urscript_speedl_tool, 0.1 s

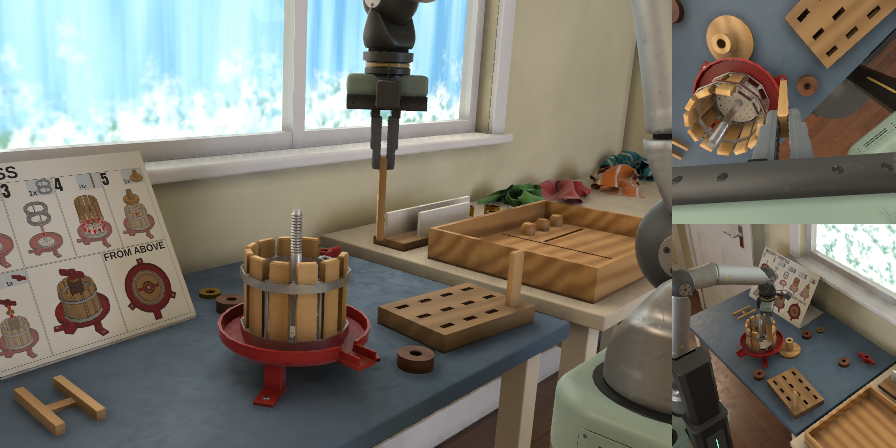R 73 142 985, 0 100 0, 100 0 -1, 9. Base. Camera 434, 1 23 97, 100 -3 0

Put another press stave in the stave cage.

speedl(in_tool([-0.107, -0.150, -0.050, 0.03, -0.01, -0.60]), a=5)
rq_move(255)
set_base([0.000, 0.000, 0.00])
